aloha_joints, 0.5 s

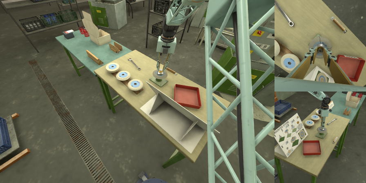R joints -45 48 78 0 53 -169, 685 646 143, 0 0 -100, 55 -84 0, 28. Torso joints 160. Camera 34 265 725, 45 45 -77, 71 -70 0
[-0.779, 0.844, 1.367, -0.001, 0.929, -2.944, 0.16, 0.160]

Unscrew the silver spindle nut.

[-0.779, 0.844, 1.366, -0.001, 0.930, -2.471, 0.16, 0.160]
